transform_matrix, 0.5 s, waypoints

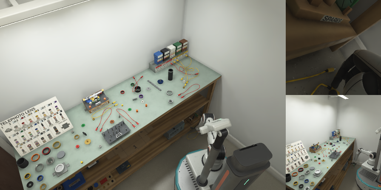R 606 -288 16, -13 -14 -98, 70 -72 0, 0, tips 24 53 154, 26 79 156, 9 64 89, -14 61 80, -31 59 72. Base. Camera -491 652 2110, 68 -14 -72, -26 -96 -7
matrix: 0.706 0.695 -0.134 0.606 0.682 -0.719 -0.135 -0.288 -0.190 0.005 -0.982 0.016; gripper: 0.000; thumb: 0.024 0.053 0.154; index: 0.026 0.079 0.156; middle: 0.009 0.064 0.089; ring: -0.014 0.061 0.080; little: -0.031 0.059 0.072
base: 0.000 0.000 0.000

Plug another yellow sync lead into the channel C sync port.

matrix: 0.685 0.690 -0.233 0.550 0.661 -0.723 -0.199 -0.298 -0.306 -0.018 -0.952 0.123; thumb: 0.026 0.064 0.149; index: 0.028 0.070 0.151; ring: -0.014 0.061 0.079; little: -0.030 0.059 0.072
